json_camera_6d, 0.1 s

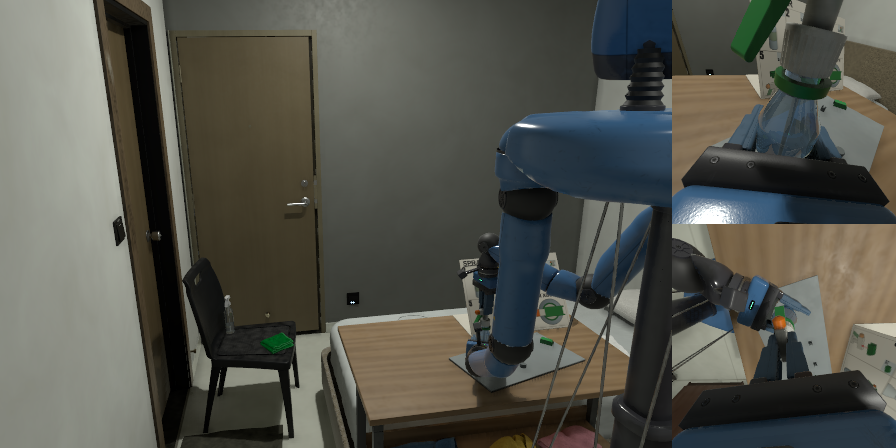R 491 280 1585, 3 96 26, -31 -24 92, 13. L 507 400 1649, 37 -8 92, 93 7 -37, 57. Base. Camera 1735, -2 -96 -27
{"right": {"position": [0.491, 0.280, 1.585], "rotation": [-0.951, 0.106, -0.291, -0.309, -0.243, 0.919], "gripper": 0.013}, "left": {"position": [0.507, 0.400, 1.649], "rotation": [0.039, -0.994, -0.105, 0.928, 0.075, -0.365], "gripper": 0.057}, "base": [0.000, 0.000, 0.000]}

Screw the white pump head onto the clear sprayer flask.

{"right": {"position": [0.491, 0.282, 1.585], "rotation": [-0.985, -0.029, 0.172, 0.173, -0.268, 0.948], "gripper": 0.007}, "left": {"position": [0.505, 0.399, 1.649], "rotation": [0.035, -0.994, -0.107, 0.949, 0.067, -0.308], "gripper": 0.046}, "base": [0.000, 0.000, 0.000]}
